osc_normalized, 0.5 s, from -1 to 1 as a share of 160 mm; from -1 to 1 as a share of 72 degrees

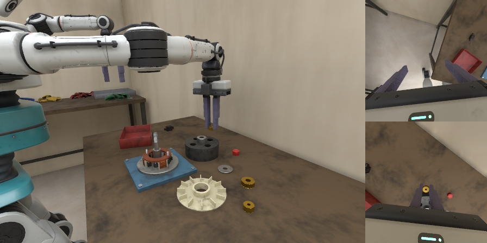R 546 -461 71, 1 0 -100, 2 -100 0, 21. L 500 80 239, 0 0 -100, 0 -100 0, 128. Base. Camera -35 -801 292, 74 61 -29, 63 -78 -5

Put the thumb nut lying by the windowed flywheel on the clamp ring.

[-0.618, 0.163, 0.288, 0.003, 0.000, -0.123, 1.00, 0.000, 0.000, 0.000, 0.000, 0.000, 0.000, -1.00, 0.000, 0.000, 0.000]
